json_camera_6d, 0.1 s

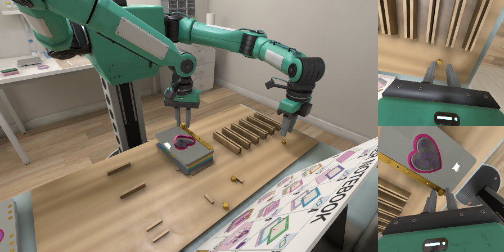R -20 -10 700, 1 84 55, -98 -9 15, 22. L 333 15 685, 0 84 55, 79 -34 51, 27. Base. Camera 449, 0 -84 -55
{"right": {"position": [-0.020, -0.010, 0.700], "rotation": [-0.174, 0.540, -0.823, -0.985, -0.086, 0.152], "gripper": 0.022}, "left": {"position": [0.333, 0.015, 0.685], "rotation": [-0.614, -0.431, 0.661, 0.789, -0.337, 0.513], "gripper": 0.027}, "base": [0.000, 0.000, 0.000]}

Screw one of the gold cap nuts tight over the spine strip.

{"right": {"position": [-0.019, -0.009, 0.700], "rotation": [0.292, 0.517, -0.805, -0.957, 0.165, -0.241], "gripper": 0.022}, "left": {"position": [0.333, 0.016, 0.685], "rotation": [-0.614, -0.432, 0.661, 0.789, -0.337, 0.513], "gripper": 0.027}, "base": [0.000, 0.000, 0.000]}
